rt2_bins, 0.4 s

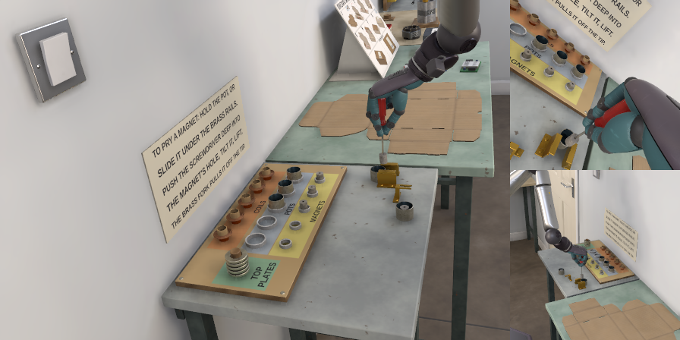R 501 -212 114, 14 1 -99, 99 9 14, 0, tips 15 44 123, 23 53 126, 5 48 122, -10 43 56, -22 41 51. Base. Camera 242 772 554, 46 -77 -44, -88 -44 -15

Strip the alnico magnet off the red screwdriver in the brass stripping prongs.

0 93 151 126 130 126 130 255 128 128 128 128 128 128 128 128 128 128 128 128 128 128 128 128 128 128
